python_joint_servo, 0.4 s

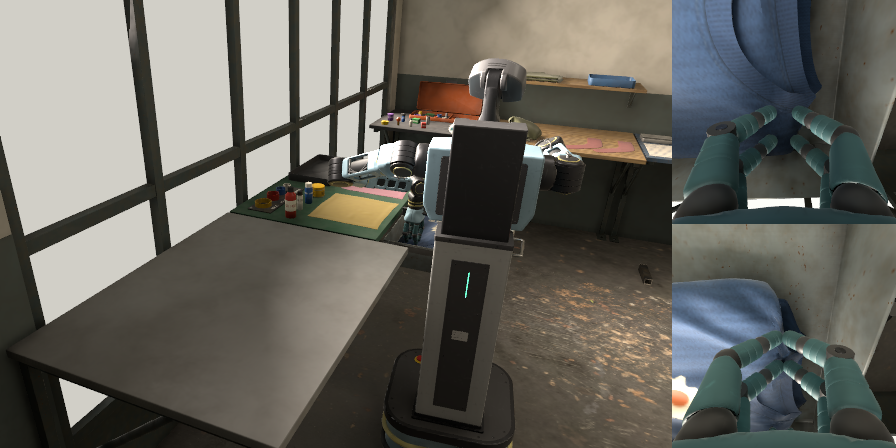R joints 91 4 -123 108 -100 59 113, 302 26 661, 0 0 -100, -99 12 0, 0, tips 19 -8 129, 19 6 128, -19 6 128, -19 -8 129. L joints 43 64 -75 127 56 -79 52, 332 214 659, 1 0 -100, -98 21 -1, 15, tips 19 16 131, 19 -15 131, -19 -15 131, -19 15 131. Torso joints 564. Base. Camera -1498 42 1512, 88 23 -40, 27 -96 3
right.servo_j([1.596, 0.068, -2.141, 1.885, -1.742, 1.021, 1.980])
right.gripper.move(0.000)
right.move_thumb(0.019, -0.008, 0.129)
right.move_index(0.019, 0.006, 0.128)
right.move_middle(-0.019, 0.006, 0.128)
right.move_ring(-0.019, -0.008, 0.129)
left.servo_j([0.745, 1.109, -1.316, 2.217, 0.974, -1.386, 0.907])
left.gripper.move(0.015)
left.move_thumb(0.019, 0.016, 0.131)
left.move_index(0.019, -0.015, 0.131)
left.move_middle(-0.019, -0.015, 0.131)
left.move_ring(-0.019, 0.015, 0.131)
torso.move(0.564)
base.move(0.000, 0.000, 0.000)

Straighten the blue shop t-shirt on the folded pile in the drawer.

right.move_thumb(0.019, 0.015, 0.114)
right.move_index(0.019, -0.027, 0.103)
right.move_middle(-0.019, -0.027, 0.102)
right.move_ring(-0.019, 0.026, 0.103)
left.servo_j([0.758, 1.090, -1.328, 2.199, 0.973, -1.375, 0.774])
left.gripper.move(0.029)
left.move_thumb(0.019, 0.024, 0.131)
left.move_index(0.019, -0.024, 0.131)
left.move_middle(-0.019, -0.023, 0.131)
left.move_ring(-0.019, 0.024, 0.131)
